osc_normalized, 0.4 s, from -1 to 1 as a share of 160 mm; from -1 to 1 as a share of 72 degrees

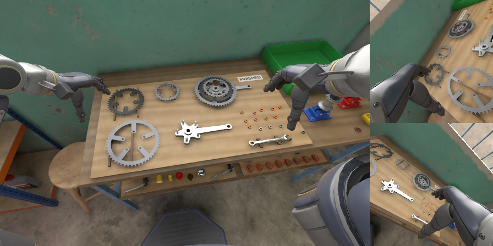R 329 -274 296, 0 0 -100, 100 0 0, 96, tips 15 -12 123, 21 106 124, 4 106 125, -13 107 122, -28 104 102. L 481 214 207, 0 0 -100, -87 50 0, 96, tips 15 12 123, 21 -106 124, 4 -106 125, -13 -107 122, -28 -104 102. Base. Camera 103 -11 608, 55 -8 -83, -15 -99 0

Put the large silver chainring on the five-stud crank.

[0.000, 0.000, 0.000, 0.000, 0.000, 0.000, -1.00, 0.000, 0.000, 0.000, 0.000, 0.000, 0.000, 0.000, 0.000, 0.000, 0.000, 0.000, 0.000, 0.000, 0.000, 0.000, 0.001, 0.000, -0.199, 0.000, 0.000, 0.000, -1.00, 0.000, 0.000, 0.000, 0.000, 0.000, 0.000, 0.000, 0.000, 0.000, 0.000, 0.000, 0.000, 0.000, 0.000, 0.000, 0.000, 0.000, 0.000]
